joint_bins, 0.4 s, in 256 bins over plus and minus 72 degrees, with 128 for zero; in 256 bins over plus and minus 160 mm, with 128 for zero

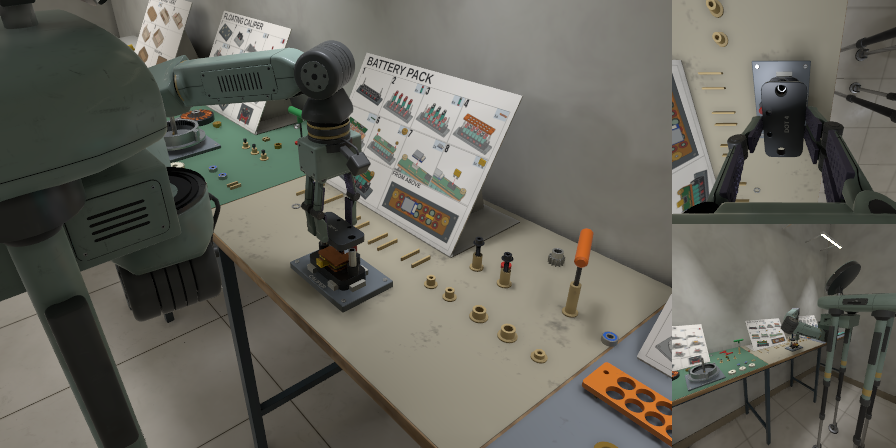R joints -82 105 62 135 59 98 32, 514 48 116, 0 0 -100, -100 2 0, 52. Torso joints 587. Base. Camera 87 -585 572, 48 71 -52, 81 -59 -5

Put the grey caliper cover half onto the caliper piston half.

128 127 129 129 129 128 128 89 128 128 128 128
